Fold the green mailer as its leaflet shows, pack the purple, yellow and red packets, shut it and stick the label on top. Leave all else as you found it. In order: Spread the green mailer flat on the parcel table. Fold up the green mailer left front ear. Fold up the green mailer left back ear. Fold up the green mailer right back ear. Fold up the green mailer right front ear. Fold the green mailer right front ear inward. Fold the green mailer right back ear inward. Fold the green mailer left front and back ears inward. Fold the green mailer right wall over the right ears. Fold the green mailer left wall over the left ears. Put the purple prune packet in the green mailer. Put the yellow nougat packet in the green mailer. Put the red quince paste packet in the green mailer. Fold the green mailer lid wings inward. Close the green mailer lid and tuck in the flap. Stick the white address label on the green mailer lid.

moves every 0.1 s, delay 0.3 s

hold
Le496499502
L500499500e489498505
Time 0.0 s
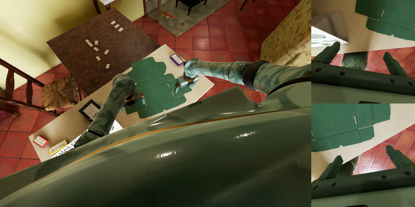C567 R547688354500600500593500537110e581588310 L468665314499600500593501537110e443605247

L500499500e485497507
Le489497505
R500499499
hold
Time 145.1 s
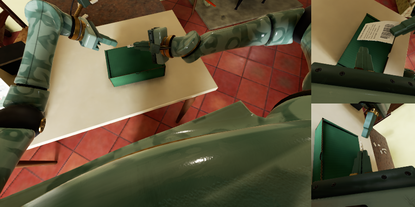C567 R481598352416535542487413548000e594553322 L459602358563571532551494414000e417579270

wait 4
R500504499
R500508498 L501500500
R501513496502500501500 L508504502
R502516493504500501500 L518509504
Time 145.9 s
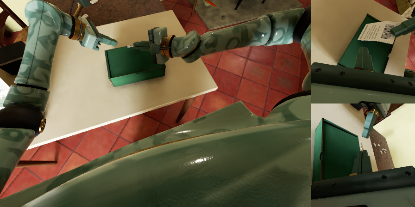C567 R481598352416535542487413548000e594553322 L459602358562571533551494414000e417579270

R503519490506500502500 L531515507
R503519490508500502500 L539519509
R502520491509500503500 L534521508
R501519492509500503500 L524521505
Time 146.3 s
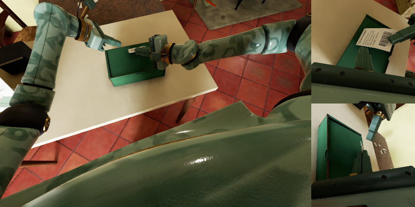C567 R481604350416533543488412545000e594559320 L464605360562571532551494414000e420579271

R501516494508500502500 L512519502
R501512496506500502500 L504516500
R501506498503500501500 L500512499
L500507500
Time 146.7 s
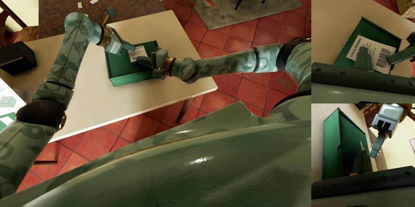C567 R482612346415525546491406534000e595570314 L476614363563571532551494414000e429580274

L500504500
L499504499
R500500499
hold
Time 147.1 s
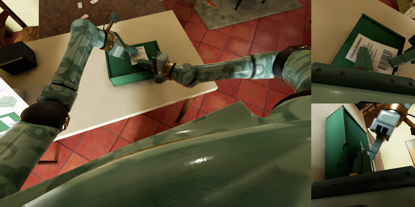C567 R482615346414522547492405530000e595575311 L477618363563571533551494414000e431581274

R500499500500500501513
R500496500e500496503
R501494498e501494503
R503495491
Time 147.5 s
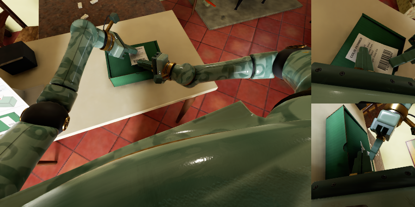C567 R482615346415522547492405530003e595575311 L477618363563570533551494414000e431581273

R506497481
R511496477
R517493479500500500505 L500502501
R529487487 L500494505502497504500
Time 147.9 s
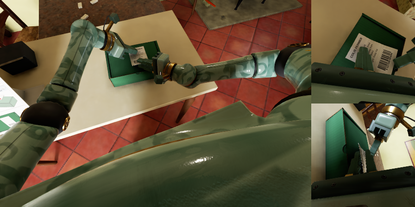C567 R483613344414522547492405530013e595573312 L477618363563570533551494414000e431581274

R539482497500500500509 L504486508505495506526
R545479501 L516487505505496504500
R546478501500500500505 L525497500
R545478501 L519507498
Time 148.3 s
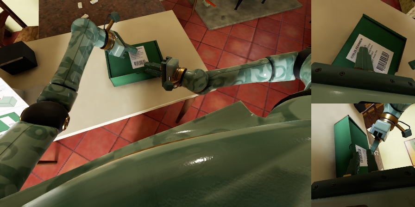C567 R493609336415522547492405530022e604570307 L477616364560572536554498416000e431581273

R543479502500500500503 L507512499
R539481501 L500513500
R533484501 L499508499
R519491500 L500496495
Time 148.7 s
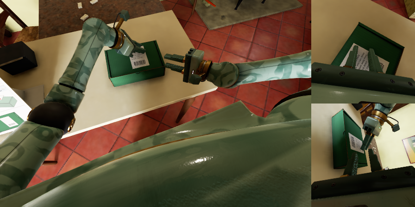C567 R512600337415522547492405530030e618555298 L484616365557572540556502417026e434582273

R506497501 L502487489e497508494
L506487474
L509496461
R500499499 L507507470
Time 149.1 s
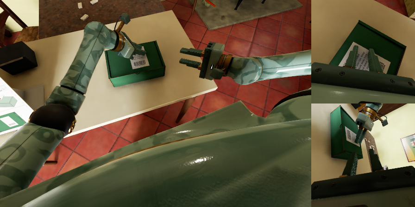C567 R523595337415523547492405530030e625541292 L484617363557572540556502417026e435583273

L503513488
L500514498
L499509499
L496495498
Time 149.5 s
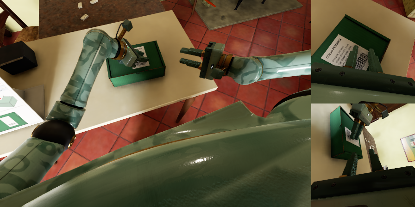C567 R523595337415522547492405530030e626541292 L488616352557572540556502417026e432591264

L490486497
L478486496
L469496493
L477507495
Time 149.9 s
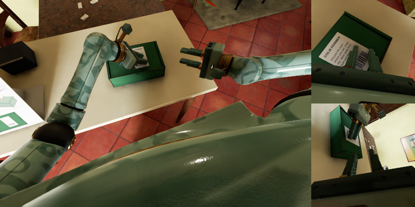C567 R523595337415522547492405530030e626541292 L486617351557572540555502417026e432592263

L492513498
L500513500
L500507500
L496491498
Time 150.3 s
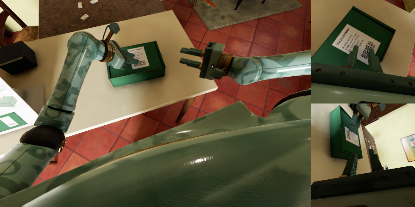C567 R523595337415522547492405530030e626541292 L477617350557572539555502417026e425592261

L490475497499500501506
L474463494
L457463488500500500505
L447464485e463490490
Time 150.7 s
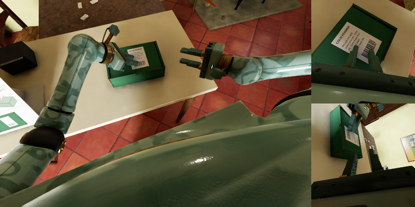C567 R523595337415522547492405530030e626541292 L476616349557572539555502417027e425593260

L446466485500500500503
L454470488
L464476490
L480486494
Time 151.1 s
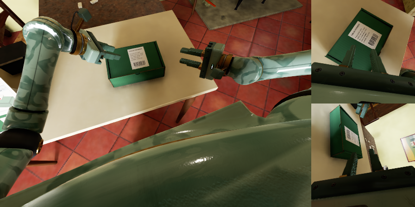C567 R523595337415522547492405530030e626541292 L459600344557572540556502417040e412588259

L493495498
hold
hold
hold
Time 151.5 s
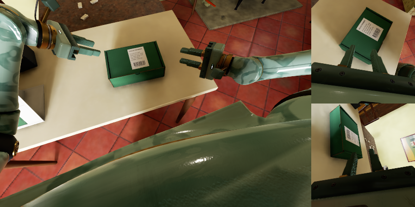C567 R523595337415522547492405530030e626541292 L446592341557572540556502417040e401583256

hold
hold
hold
hold
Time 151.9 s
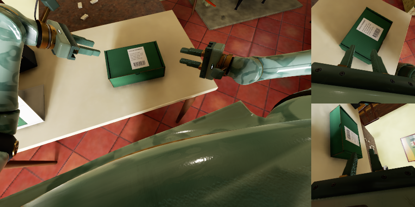C567 R523595337415522547492405530030e626541292 L446592341557572539556502417040e401583256

hold
hold
hold
hold
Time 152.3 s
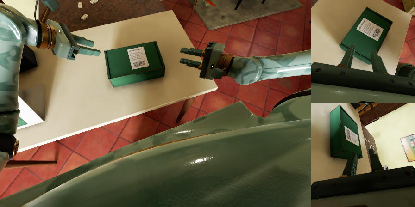C567 R523595337415522547492405530030e626541292 L446592341557572539556502417040e401583256

done
